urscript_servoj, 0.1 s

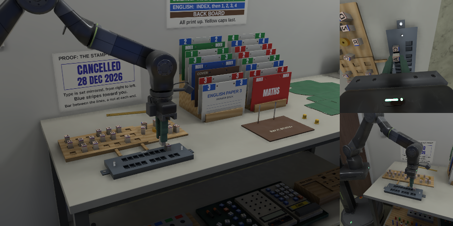R joints 32 57 57 0 66 -8, 569 -401 915, 0 0 -100, -40 -91 0, 19. Torso joints 481. Base. Camera -112 -1001 1343, 72 60 -36, 64 -77 0
servoj([0.5652, 1.0029, 0.9951, -0.0024, 1.1450, -0.1483])
rq_move(211)
set_torso([0.481])
set_base([0.000, 0.000, 0.0000])

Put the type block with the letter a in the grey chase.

servoj([0.5649, 1.0077, 0.9955, -0.0021, 1.1405, -0.1526])
rq_move(255)
